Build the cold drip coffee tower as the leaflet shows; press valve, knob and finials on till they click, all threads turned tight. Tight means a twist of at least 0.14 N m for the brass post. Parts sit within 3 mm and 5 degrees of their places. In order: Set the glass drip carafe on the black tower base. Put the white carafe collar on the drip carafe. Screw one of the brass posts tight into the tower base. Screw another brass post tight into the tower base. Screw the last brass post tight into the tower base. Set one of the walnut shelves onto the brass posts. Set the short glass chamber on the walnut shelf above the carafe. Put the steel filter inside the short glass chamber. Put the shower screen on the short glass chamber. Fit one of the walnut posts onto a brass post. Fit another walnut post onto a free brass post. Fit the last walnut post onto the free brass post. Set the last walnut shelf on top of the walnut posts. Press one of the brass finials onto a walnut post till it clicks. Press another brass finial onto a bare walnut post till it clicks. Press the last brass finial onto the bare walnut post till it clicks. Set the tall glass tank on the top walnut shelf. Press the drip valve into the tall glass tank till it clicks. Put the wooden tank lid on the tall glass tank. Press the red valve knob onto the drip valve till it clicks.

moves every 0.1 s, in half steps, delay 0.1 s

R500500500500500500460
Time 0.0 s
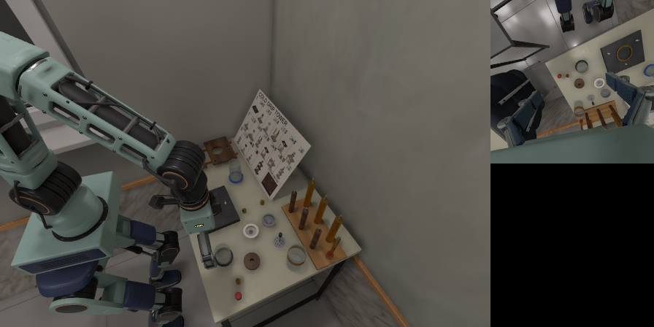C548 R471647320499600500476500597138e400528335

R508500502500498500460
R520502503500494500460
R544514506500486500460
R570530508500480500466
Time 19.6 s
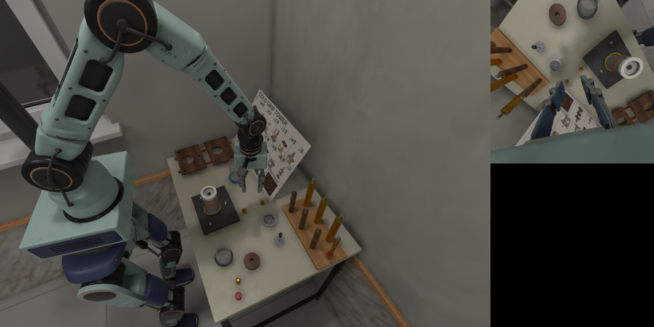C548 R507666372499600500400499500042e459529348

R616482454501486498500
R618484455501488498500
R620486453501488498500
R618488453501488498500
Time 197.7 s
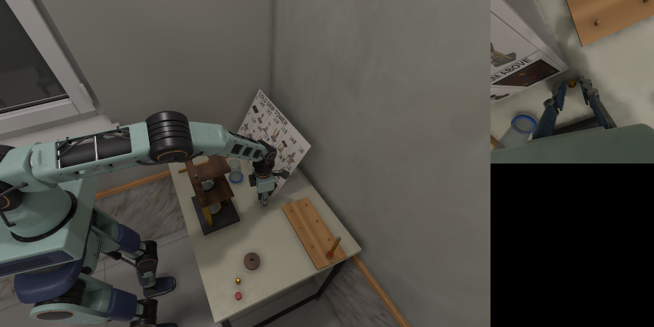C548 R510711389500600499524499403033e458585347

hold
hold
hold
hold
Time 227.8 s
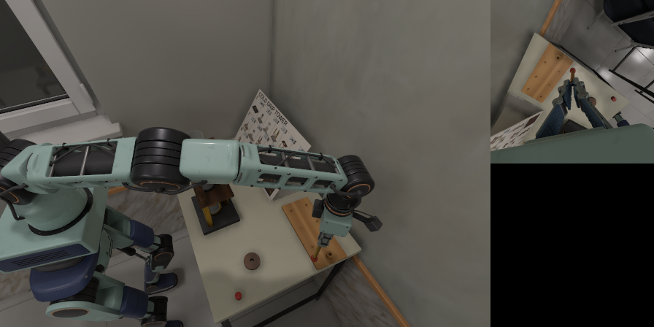C548 R544664323500600500472500404006e457572316

B475496500
hold
hold
hold
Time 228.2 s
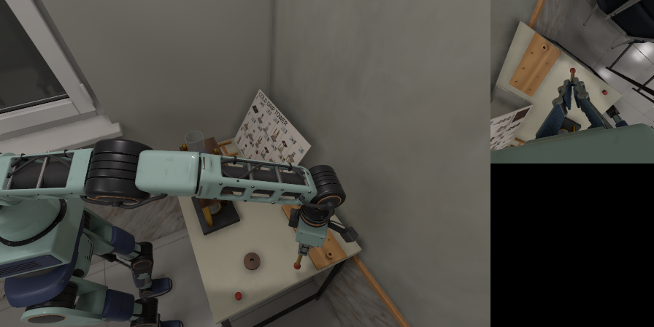C548 R535664319500600500472500404006e451572313

hold
hold
hold
R500496500
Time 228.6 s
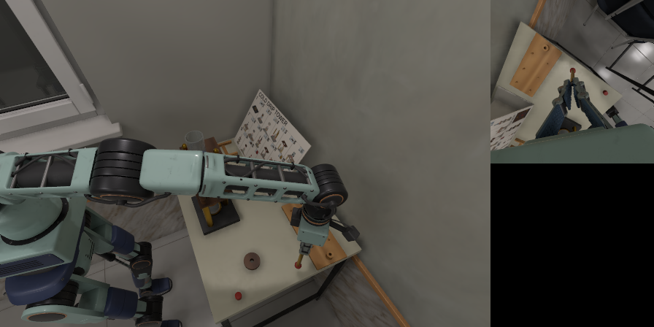C548 R536664320500600500473500404006e451572313

R498480499500498500500
R496458501500496500500
R487430503500492500500
R476408506500490500500
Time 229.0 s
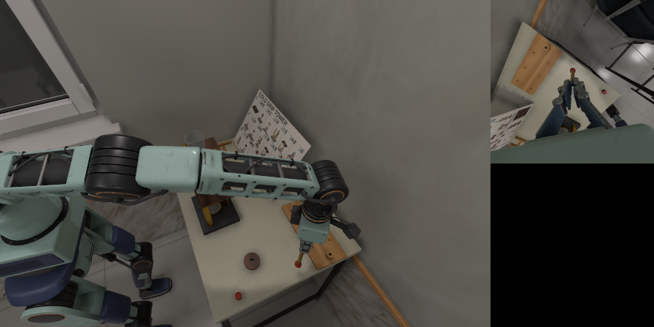C548 R536660320500600500474500403006e450569313

R458394511500490500500
R442390516501488502500
R433390519501486502500
R425396524501488502500
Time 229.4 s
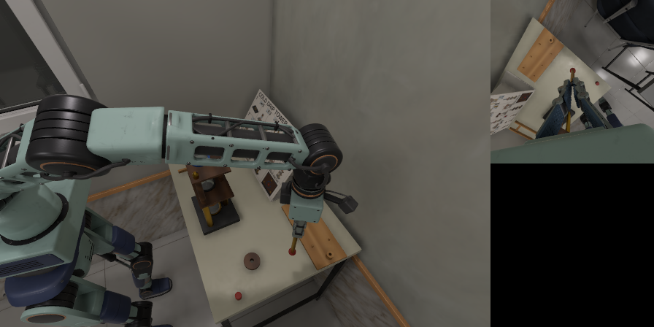C548 R527638322501600500482500402006e441549310

R419400530499488502500
R418404536499486502500
R417408540501486504500
R415410546501488504500
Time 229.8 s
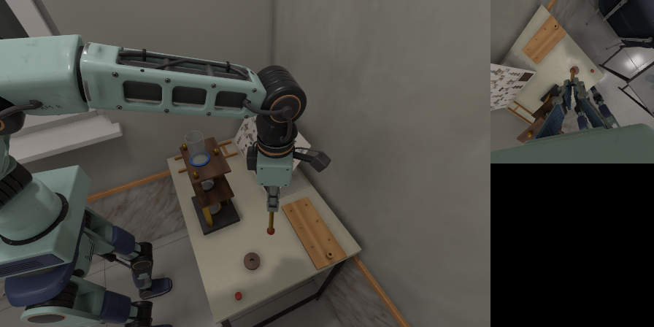C548 R510616328501600500492500400006e425528311

R416414552501488502500
R416416560501486502500
R418420565499486502500
R421424570499486502500
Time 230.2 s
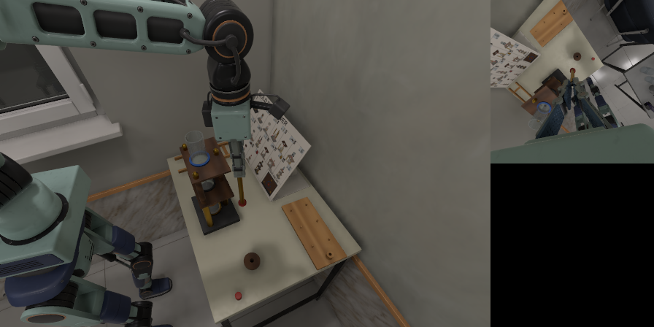C548 R490595341501600500503500400006e404513317

R424428577501486502500
R428430582501488502500
R431434589501488502500
R435438595501486502500
